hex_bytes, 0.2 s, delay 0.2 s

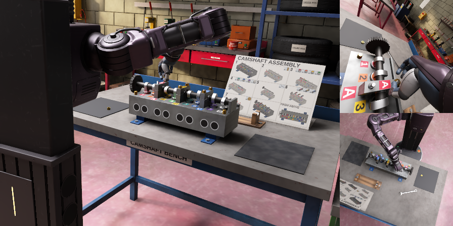R -13 282 1307, 0 100 0, -36 0 93, 11, tips 13 22 91, 14 55 91, 5 37 62, -8 34 56, -18 33 50. Base. Camera 445, 2 31 95, 100 -5 0

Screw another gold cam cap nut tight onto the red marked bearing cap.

7CE7FC807800800800E087E77F7803800800800800800800800800800800800800800800800
